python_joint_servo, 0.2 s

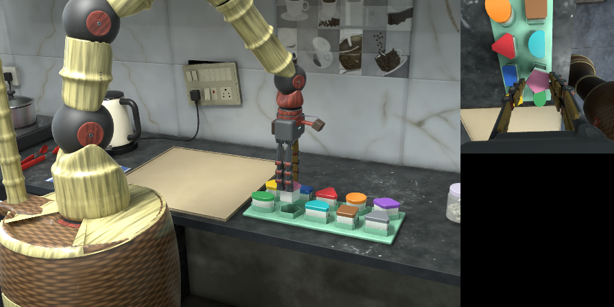R joints 30 12 38 92 1 38 -124, 496 -262 116, 0 1 -100, -100 -7 0, 57. Torso joints 257. Camera -731 -866 709, 79 51 -35, 53 -85 -5
arm.servo_j([0.518, 0.215, 0.666, 1.603, 0.016, 0.661, -2.168])
arm.gripper.move(0.057)
torso.move(0.257)

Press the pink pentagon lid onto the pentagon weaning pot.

arm.servo_j([0.524, 0.235, 0.677, 1.596, 0.007, 0.635, -2.166])
arm.gripper.move(0.047)
